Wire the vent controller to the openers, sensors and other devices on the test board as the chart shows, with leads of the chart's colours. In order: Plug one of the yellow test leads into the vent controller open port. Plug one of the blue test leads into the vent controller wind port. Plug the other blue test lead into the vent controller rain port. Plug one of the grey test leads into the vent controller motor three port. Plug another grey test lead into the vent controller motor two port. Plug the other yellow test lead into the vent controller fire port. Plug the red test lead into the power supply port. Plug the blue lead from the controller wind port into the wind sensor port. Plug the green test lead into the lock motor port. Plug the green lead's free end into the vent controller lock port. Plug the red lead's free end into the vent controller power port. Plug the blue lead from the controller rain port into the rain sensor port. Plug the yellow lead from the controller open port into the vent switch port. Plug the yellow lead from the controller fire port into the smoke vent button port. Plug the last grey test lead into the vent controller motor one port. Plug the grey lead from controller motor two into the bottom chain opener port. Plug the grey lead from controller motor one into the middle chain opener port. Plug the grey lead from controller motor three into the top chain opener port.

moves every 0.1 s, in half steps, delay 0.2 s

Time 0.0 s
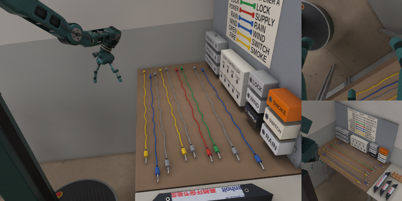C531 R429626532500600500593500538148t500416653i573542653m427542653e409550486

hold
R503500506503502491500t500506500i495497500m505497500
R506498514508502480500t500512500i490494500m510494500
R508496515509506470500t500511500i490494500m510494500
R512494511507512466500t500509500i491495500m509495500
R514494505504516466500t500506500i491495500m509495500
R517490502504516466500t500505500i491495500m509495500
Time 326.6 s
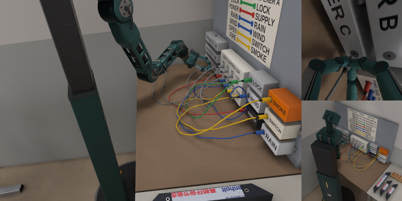C531 R574634548586548486524436427006t500485652i504502647m487508652e487607493

Rt500498500i503502501m498501500
Rt500495500i507504502m495503500
Rt500494500i510506503
Rt500496500i510506503m497502500
Ri508504503
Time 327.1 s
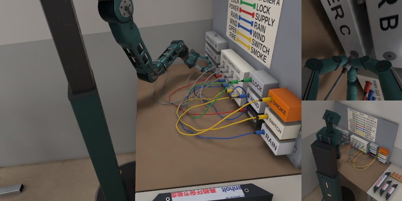C531 R574634548586548486524436427017t500480652i509505649m482510652e487607493

R500502500500500497500
R496506499500496486500i503502501
R491512497500490473500i502501501
R488514495502486469500
R488512495502488469500
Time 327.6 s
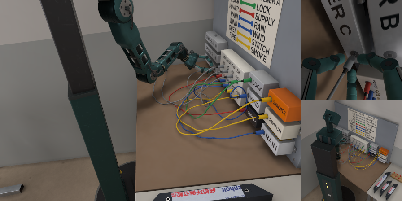C531 R574635547590543488521434428028t500477652i518511652m480511652e486608492

R493508496501492479500
R497504500
hold
Rt500502500i497499500m502499500
Rt500505500i496497500m504498500
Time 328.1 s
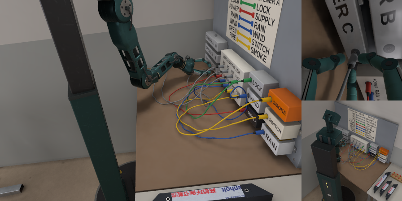C531 R572637547596526495514432428029t500477652i519511653m480511652e479611485

Ri495497500
Rt500505500i495497500m504498500
Rt500505500i495497500m504498500
Ri495497500m504498500
Rt500505500i499500500m504498500
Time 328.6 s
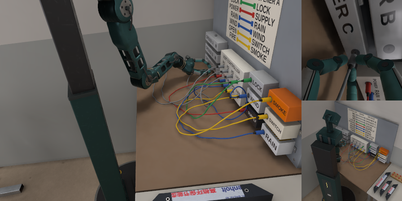C531 R572637547596526495515432428017t500483652i514508653m485509652e479611485

Rt500499500i500500499m504497500
Rt500504498i492496496m506497497
Rt500512494i482490490m514492491
R503500500t500516492i479487487m518490488
R508500500
R516500501t500515492i481489488
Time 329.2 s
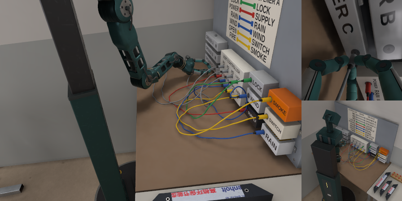C531 R572637547596526495514432428011t500486652i512507652m488507652e479611485

R523500499t500517491i479487486m519489487
R530502500t500519489i477486484m522488485
R535502500t500520488i475485482m524486483
R537502502i474485481m524486482
R527502500
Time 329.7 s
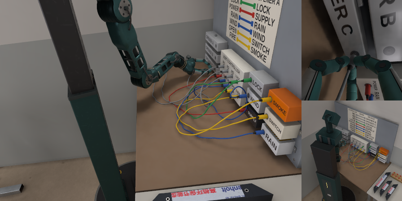C531 R574636547596526495515432429009t500487652i511506652m489506651e480610486

Ri474485482m524486483
R511502500
R504502498
R501502499
hold
